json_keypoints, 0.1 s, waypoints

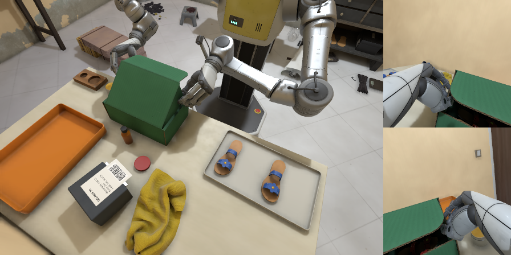R 629 -273 120, 63 52 -58, 75 -60 28, 12, tips 16 37 133, 24 73 137, 6 59 134, -11 58 131. L 627 -42 119, 64 -50 -58, -73 -62 -29, 13, tips 17 -38 133, 24 -74 136, 6 -60 135, -12 -59 131. Base. Camera 1038 203 619, -52 -26 -81, -47 88 2
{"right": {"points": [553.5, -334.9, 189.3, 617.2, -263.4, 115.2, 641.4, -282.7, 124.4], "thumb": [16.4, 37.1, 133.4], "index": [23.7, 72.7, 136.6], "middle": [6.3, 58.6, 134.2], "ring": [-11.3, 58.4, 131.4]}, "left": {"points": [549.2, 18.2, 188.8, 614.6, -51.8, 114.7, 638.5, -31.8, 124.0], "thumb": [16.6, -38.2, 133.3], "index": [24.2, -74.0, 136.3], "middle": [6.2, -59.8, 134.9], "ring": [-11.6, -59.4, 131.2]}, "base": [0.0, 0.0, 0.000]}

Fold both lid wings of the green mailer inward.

{"right": {"points": [555.2, -333.8, 185.5, 620.8, -264.6, 112.0, 636.1, -276.2, 117.5], "thumb": [16.3, 40.4, 132.9], "index": [23.9, 63.4, 134.6], "middle": [6.3, 58.6, 134.3], "ring": [-11.3, 58.5, 131.3]}, "left": {"points": [551.6, 17.1, 185.5, 618.7, -50.6, 111.9, 633.8, -38.7, 117.4], "thumb": [17.0, -48.6, 130.1], "index": [23.8, -60.0, 132.9], "middle": [6.1, -57.9, 134.0], "ring": [-11.6, -59.3, 131.2]}, "base": [-0.1, -0.1, 0.000]}
